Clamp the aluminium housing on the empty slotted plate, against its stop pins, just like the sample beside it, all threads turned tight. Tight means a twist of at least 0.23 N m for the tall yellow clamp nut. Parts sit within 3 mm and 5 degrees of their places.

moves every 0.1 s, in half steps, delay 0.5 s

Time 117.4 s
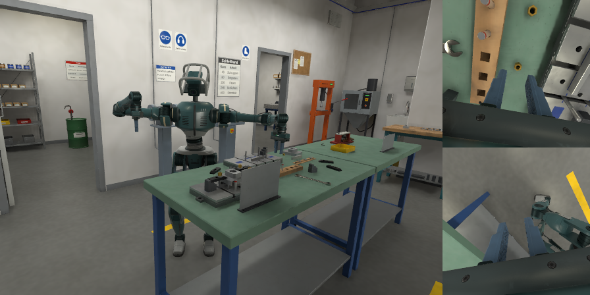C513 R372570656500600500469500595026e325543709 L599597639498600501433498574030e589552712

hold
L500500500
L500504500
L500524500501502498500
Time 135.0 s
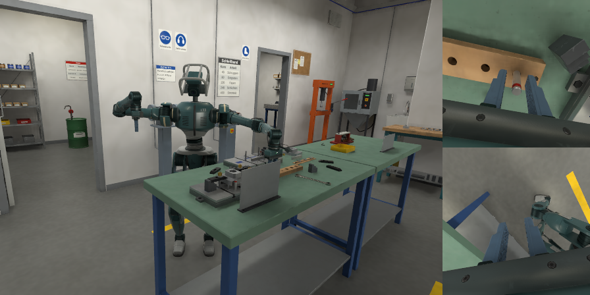C513 R372570656500600500469500595026e325543708 L584615607501600501425502434030e570558680

hold
hold
hold
L500474500
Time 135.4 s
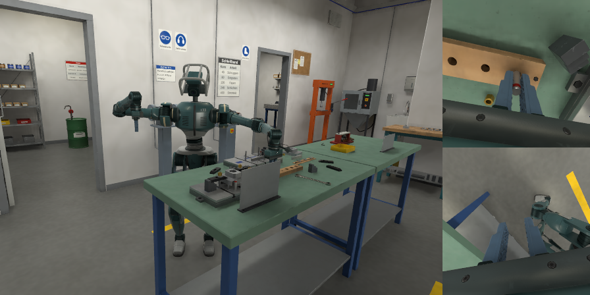C513 R372570656500600500469500595026e325543708 L584615606501600501425502434011e570558680

L499448504
L492430523
L484434549
L476460577
L468488596
L460506612
L458510618
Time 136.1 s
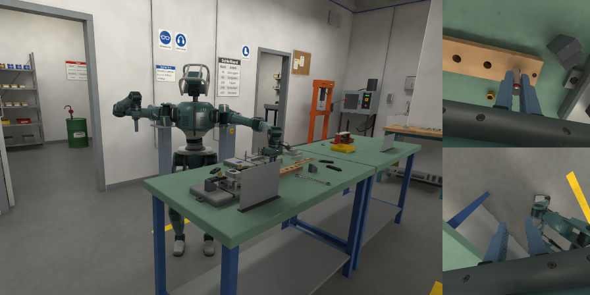C513 R372571656500600500469500595026e325543708 L584610607501600501425501434011e570556680

L458512618501498503500
L459512617
L465510597
L474508572
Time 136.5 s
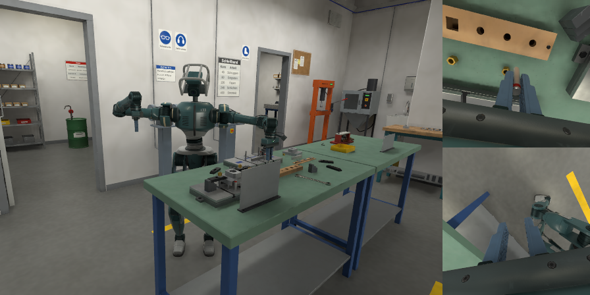C513 R372570656500600500469500595026e325543708 L580601621502600500425501434011e582555695

L484504539
hold
L499500502
hold
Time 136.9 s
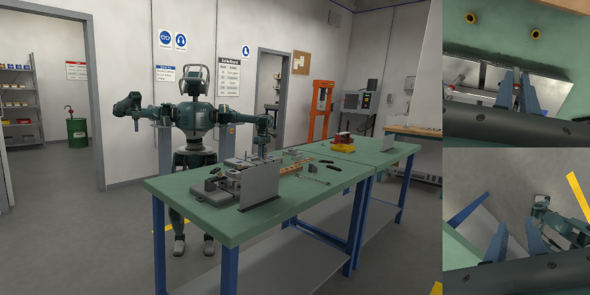C513 R372570656500600500469500595026e325543708 L572603643501600500426501433011e591554718

hold
L500504500
L501510498500502500500
L503512499
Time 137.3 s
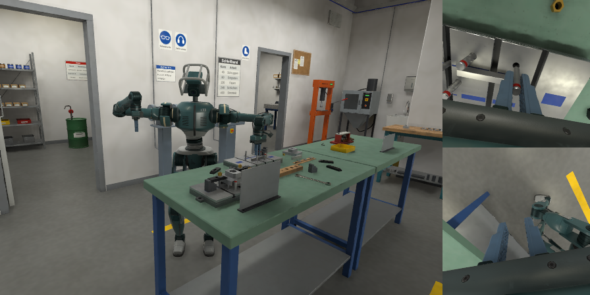C513 R372570656500600500469500595026e325543708 L568604656500600500426500433011e592552727

L503512499
L500510500
L500510500
L500512500
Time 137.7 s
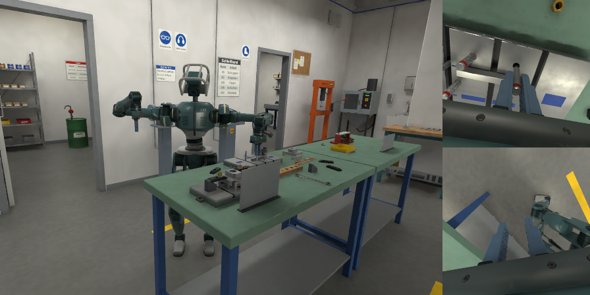C513 R372570656500600500469500595026e325543708 L568605656500600501426500433011e592552726

L500512500
L500512500
L500510500
L500510500
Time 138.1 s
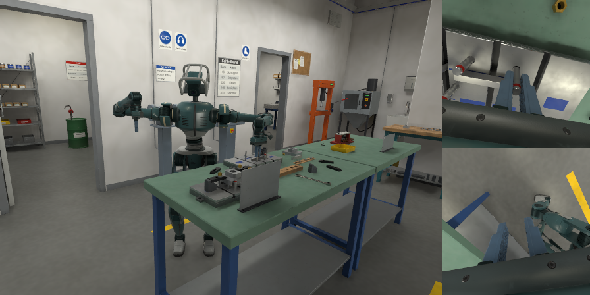C513 R372570656500600500469500595026e325543708 L568607656500600501425500434011e592552727

L500512500
L500512500
hold
hold
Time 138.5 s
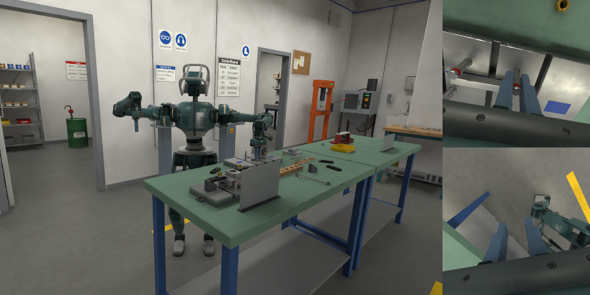C513 R372570656500600500469500595026e325543708 L568610656500600501425500434011e592553726

L500500500
hold
hold
hold
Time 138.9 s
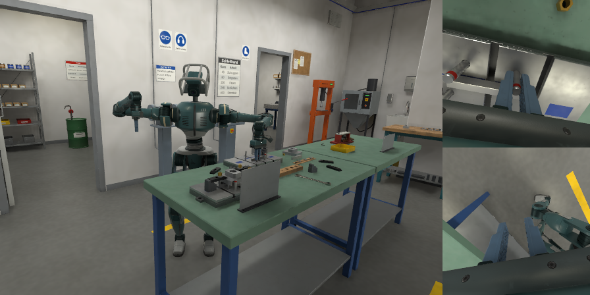C513 R372570656500600500469500595026e325543708 L568612656500600501425500434011e592553726

L500500500500500500515
L500502500
hold
L500502500
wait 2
L500474500
L502446504
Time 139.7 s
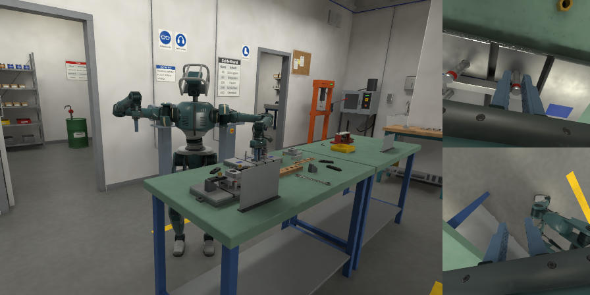C513 R372570656500600500469500595026e325543708 L568612656500600501425500434022e592553726

L514424512498494499500
L531422525500484500508
L557444545500470500500
L579474562500460500500
L588494570500454500500
